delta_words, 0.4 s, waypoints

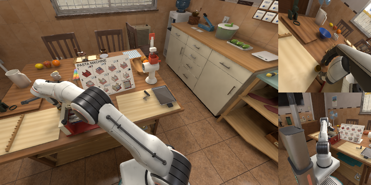R -591 667 525, -1 100 1, -57 -1 82, 38, tips 22 37 177, 34 96 178, 9 96 178, -14 57 94, -30 55 85. Base. Head -18 46. Camera 725, 0 72 70, 100 0 0

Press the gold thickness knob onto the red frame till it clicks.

R left 9 down 13 near 7 tipaway 0 open 1t500500500i500500500m500500500r500500500l501500500 B500500500 E501500
